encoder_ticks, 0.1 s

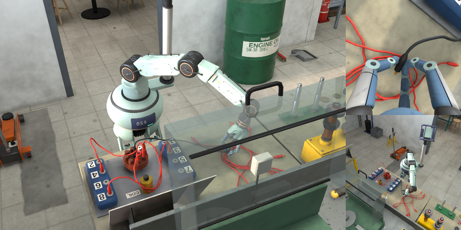R joints -37 59 58 -26 75 -132, 516 288 72, 1 -43 -90, -100 -1 -1, 8, tips 0 -18 146, 7 6 141, -3 7 142. Torso joints 282. Base. Camera 1617 -423 1280, -74 29 -60, 38 92 -3
1633,2716,2706,1749,2899,542,8,0,-18,146,7,6,141,-3,7,142,282,0,0,2048

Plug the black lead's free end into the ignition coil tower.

1659,2633,2728,1822,2918,544,12,0,8,131,-13,-7,126,17,-9,124,282,0,0,2048
